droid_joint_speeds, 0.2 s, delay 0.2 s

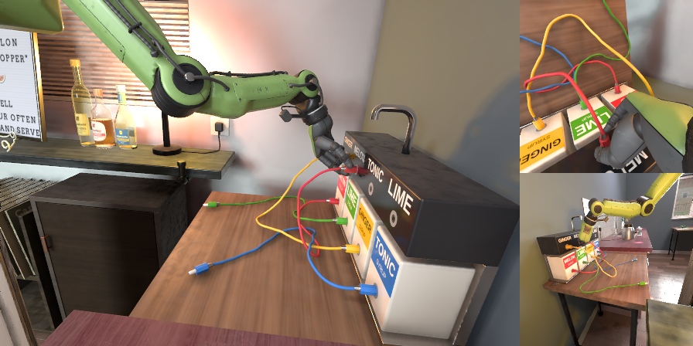R joints 28 25 67 -70 -78, 574 -490 195, 7 -87 -49, 53 45 -72, 14, tips 16 27 124, 15 68 125, 7 44 65, -10 42 58. Torso joints 934. Base. Camera -15 -768 393, 67 66 -34, 71 -70 5

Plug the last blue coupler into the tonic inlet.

[-0.01, -0.01, 0.13, -0.11, 0.10, 0.81, 0.000, 0.005, 0.005, 0.000, 0.000, 0.000, -0.002, 0.002, 0.005, 0.000, -0.002, 0.010, 0.000, 0.000, 0.000, 0.00]
